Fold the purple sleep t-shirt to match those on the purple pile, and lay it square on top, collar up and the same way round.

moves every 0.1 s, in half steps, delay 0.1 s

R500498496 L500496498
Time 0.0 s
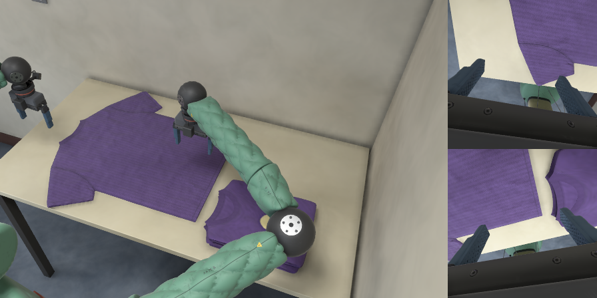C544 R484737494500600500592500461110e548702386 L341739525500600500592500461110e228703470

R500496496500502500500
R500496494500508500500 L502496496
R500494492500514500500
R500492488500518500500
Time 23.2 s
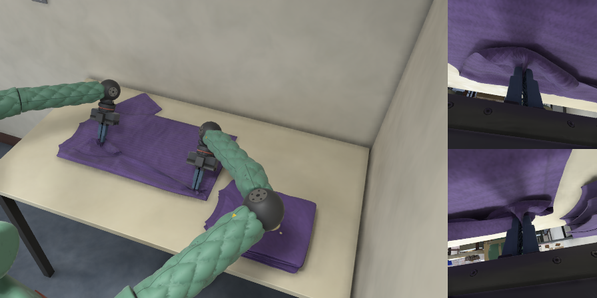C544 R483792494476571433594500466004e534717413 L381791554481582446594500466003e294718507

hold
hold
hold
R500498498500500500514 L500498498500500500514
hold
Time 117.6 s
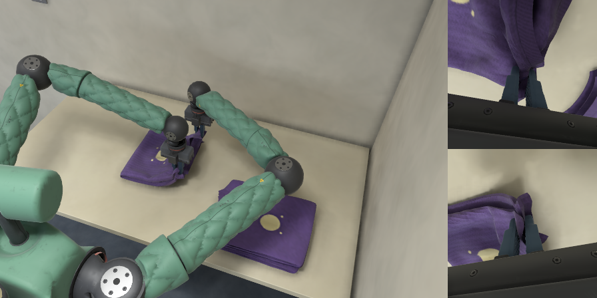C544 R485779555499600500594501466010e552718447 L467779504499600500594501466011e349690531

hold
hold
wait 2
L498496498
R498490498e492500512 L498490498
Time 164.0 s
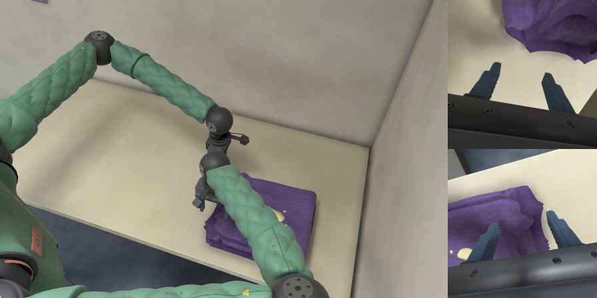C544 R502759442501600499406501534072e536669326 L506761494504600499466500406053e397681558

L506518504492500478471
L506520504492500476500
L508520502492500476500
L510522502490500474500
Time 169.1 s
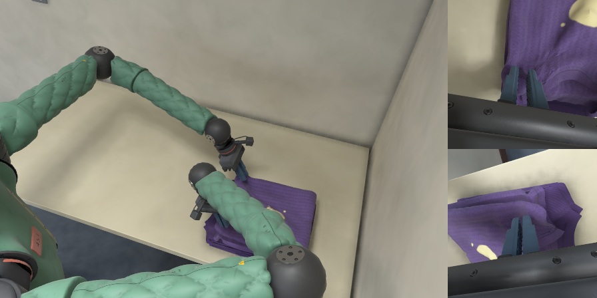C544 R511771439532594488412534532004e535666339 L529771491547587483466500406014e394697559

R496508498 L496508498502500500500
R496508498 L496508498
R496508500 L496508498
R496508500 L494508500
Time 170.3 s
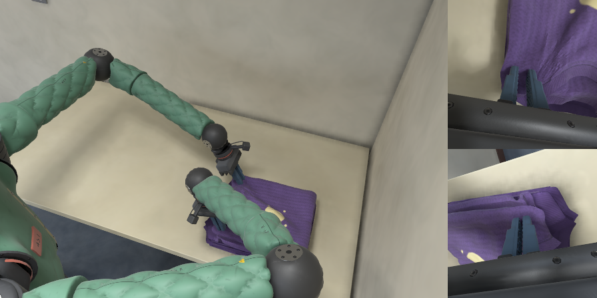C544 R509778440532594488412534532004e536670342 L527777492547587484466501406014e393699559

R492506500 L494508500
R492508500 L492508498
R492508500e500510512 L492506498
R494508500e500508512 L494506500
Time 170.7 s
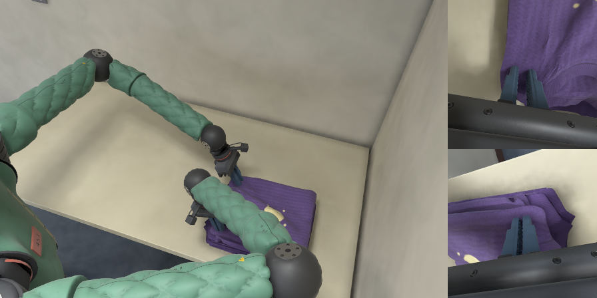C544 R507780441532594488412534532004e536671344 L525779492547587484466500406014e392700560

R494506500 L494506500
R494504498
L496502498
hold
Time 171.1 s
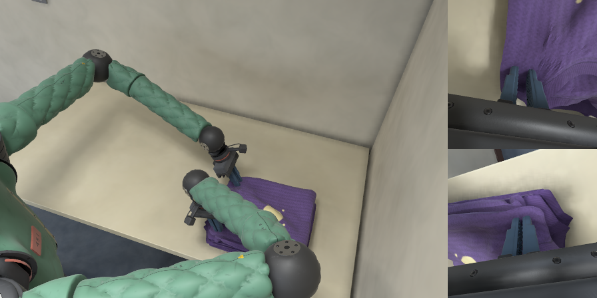C544 R506781441533594488412535532004e536672345 L524781492547587484466501406014e391701560

hold
R500498496 L500498496
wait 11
R498500496
R494502498 L496500496500502500500
R492502500
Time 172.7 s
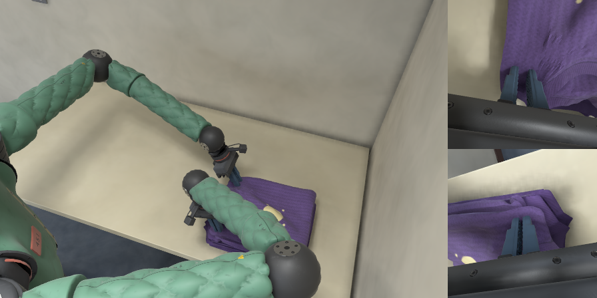C544 R506781441532594489412534532004e536672345 L524781492547587484466501406014e391701560

R490500500500500502500 L496500498
R490500500 L494500498
R492500500 L494500498
R492500500
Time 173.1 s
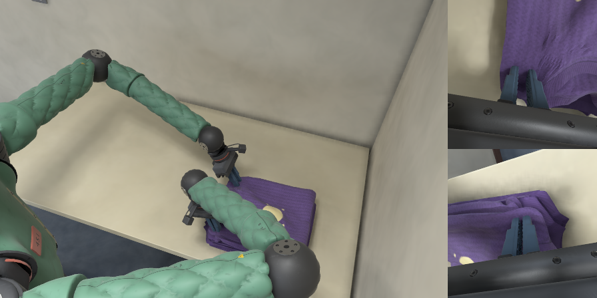C544 R505781441532594488412534532004e535672346 L524781492547587483466501406014e390701560

L496500498498500500500
hold
hold
hold
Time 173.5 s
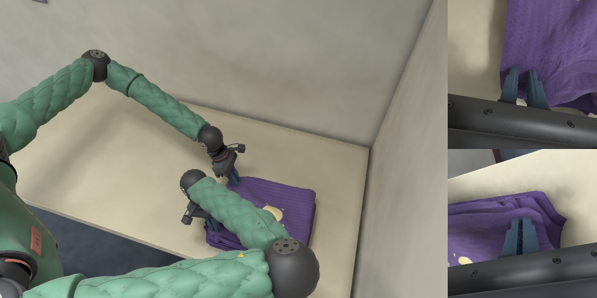C544 R504781442532594488412534532004e535672347 L523781493547586482466500406014e389701560

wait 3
R496490498 L496490498502500502540
R494480498 L494480500502500502540
R492468500 L492468500500500500540
R488460500 L490460500500500500540
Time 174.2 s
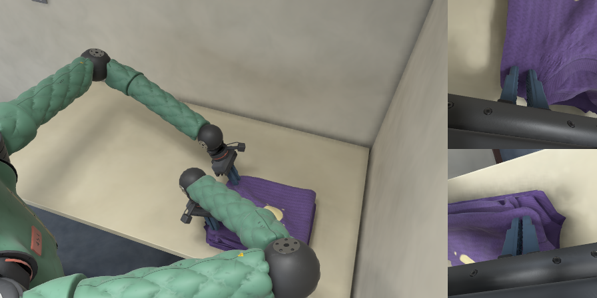C544 R503779442532594488411534532004e535671346 L523779493547587483466500406023e389700560

R484456500500498502500 L486454500502500502540
R482454498502498506500 L480452498502500506540
R478452494504500510500 L472450496504500508540e500470502
R472456488504500510500e502488478 L468452492504500508529
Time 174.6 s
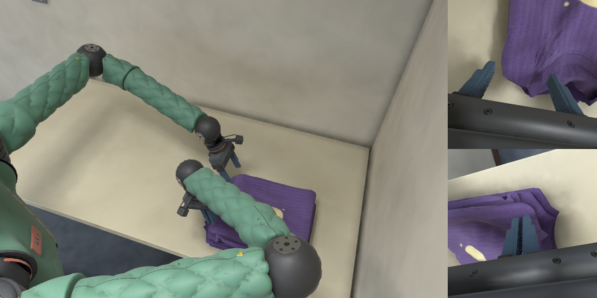C544 R500770442529595490410531532004e535667345 L519770493545588484466500406092e386696562

R468458480504500510500e502484474 L462452488504500510500
R466456478504500512500 L458454486504500510500
R466462476504500512500 L456458484504500510500
R466462476504500512500 L458458484502500510500
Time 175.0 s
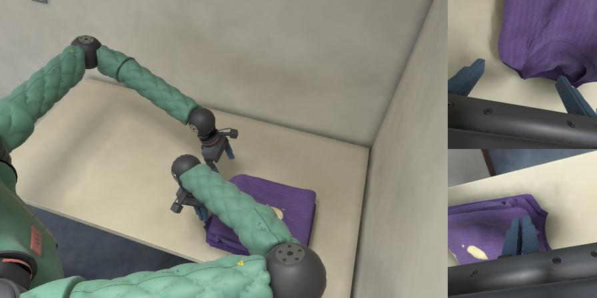C544 R493761439521597493408523532004e535663339 L511760491539591487466501406110e384689563

R468460476504500512500 L460458484502500510500
R468460476502500510500 L460456484504500508500
R468460476502502510500 L458456482504500508500
R468460476504500510500 L458456484502500508500
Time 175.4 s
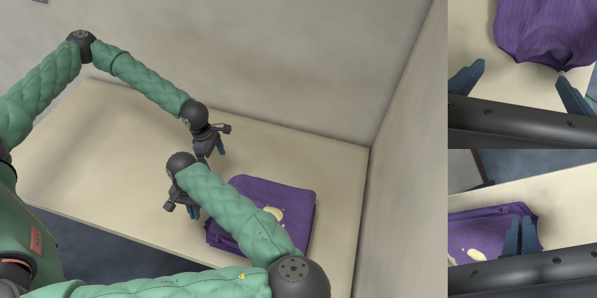C544 R487754434514599495407515533004e535661331 L503752488533594489466501406110e380684564

R468458474504500512500e500492464 L458458484502500510500
R468462470504500510500 L458460482504500510500
R470464472504500510500 L460460482504500508500
R472466474502500510500 L462464482502500506500e498480498
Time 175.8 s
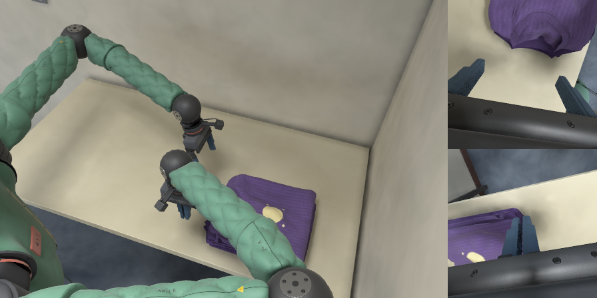C544 R480746429507600498406507533004e535658324 L494744485527596491466500406110e377679564

R476470478502500508500 L468468484502500506500
R478476480502500506500 L474474486502500506500
R484484484502500504500 L480480488
R488488488500500504500 L486486490500500504500
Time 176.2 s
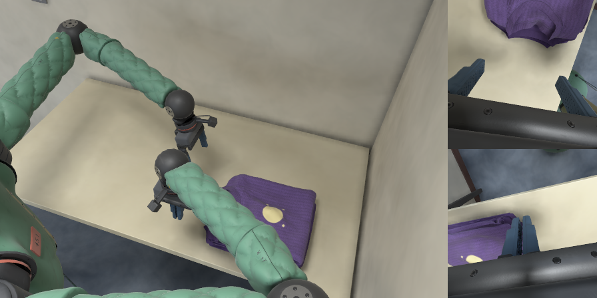C544 R475740425501600500406501533004e534657318 L487738483523597492466500406110e375675564

R494492492 L492492494
hold
L498496496
L498496496
hold
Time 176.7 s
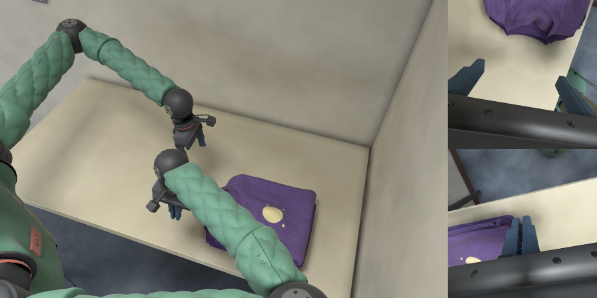C544 R474739424500600500406500533004e534657317 L486737482522597492466500406110e375674564

hold
R498496498 L498496498
L498496500
R498498498
R498498498
hold
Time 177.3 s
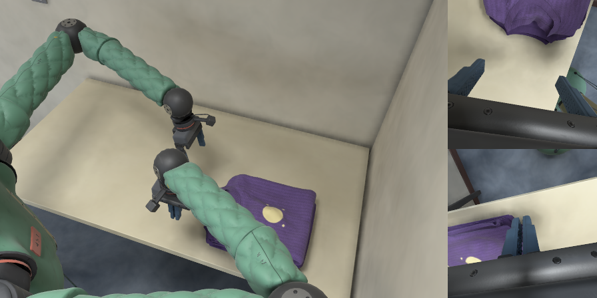C544 R474739424500600500406500533004e534657317 L486736483522597492466500406110e375674564

hold
R498498498502500500540
R498498498502500500540
R500498496500500500540
R500498496500500500540
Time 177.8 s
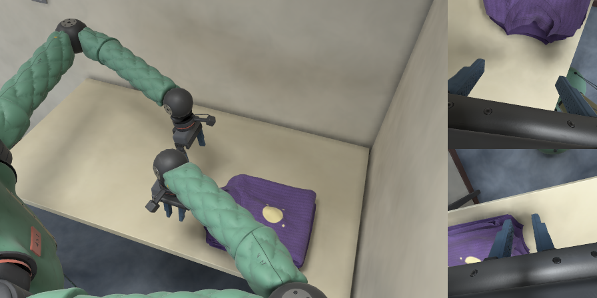C544 R474739424500600500406500533040e534657317 L486736483522597492466500406110e375674564

R498498498500500500540
R498498498500500500540
R500496498500500500525
hold
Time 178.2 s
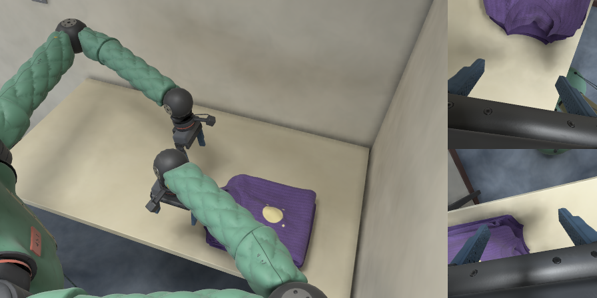C544 R474739424500600500406500533110e534658317 L486736483522597492466500406110e375674564

R498498496
hold
hold
hold
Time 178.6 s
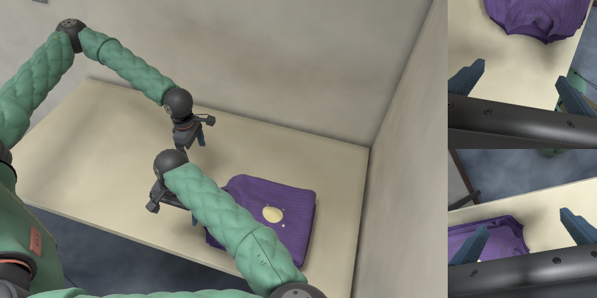C544 R474739424500600500406500533110e534658317 L486736483522597492466500406110e375674564

hold
hold
hold
hold
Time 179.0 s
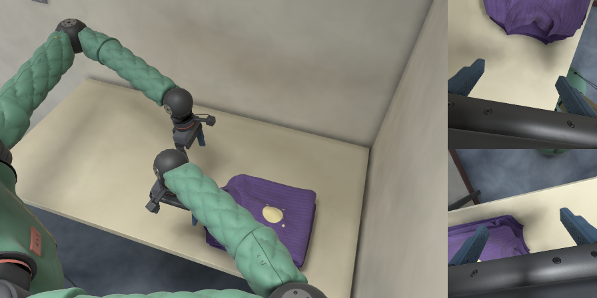C544 R474739424500600500406500533110e534658317 L486736483522597492466500406110e375674564

hold
hold
hold
hold
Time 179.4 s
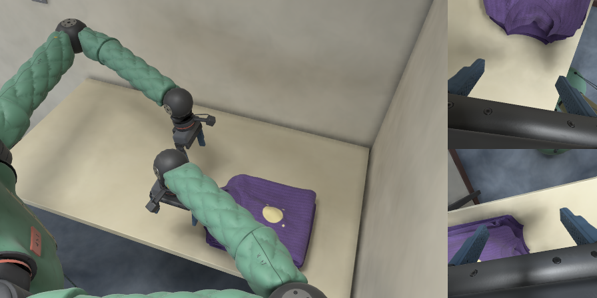C544 R474739424500600500406500533110e534658317 L486736483522597492466500406110e375674564

done
